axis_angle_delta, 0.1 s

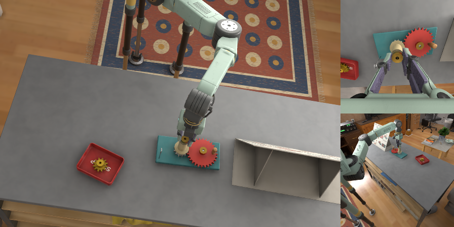R 784 244 131, 0 0 -100, -6 100 0, 26. Base. Camera 1463 173 1461, -50 0 -87, -23 96 13

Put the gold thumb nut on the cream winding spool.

position: 0.0 0.0 -0.1; gripper: 4.1
base: 0.0 0.0 0.0
